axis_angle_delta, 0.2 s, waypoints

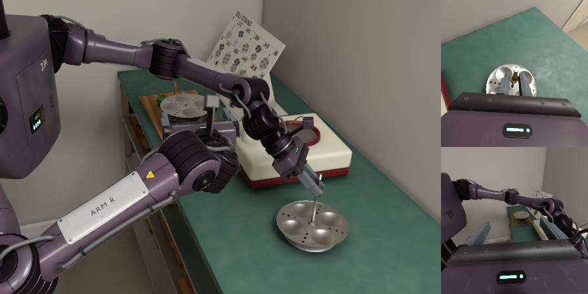R 472 -50 368, -26 96 -9, 96 26 2, 110. L 749 61 142, 70 -17 -70, -23 -97 0, 18. Base. Camera 575 -922 837, -5 85 -52, 100 8 4

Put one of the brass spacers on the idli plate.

right position: 0.0 0.0 0.0
left position: -0.1 0.0 -3.7; rotation: -0.26 -0.95 -0.19 0.1; gripper: 0.0
base: 0.0 0.0 0.0
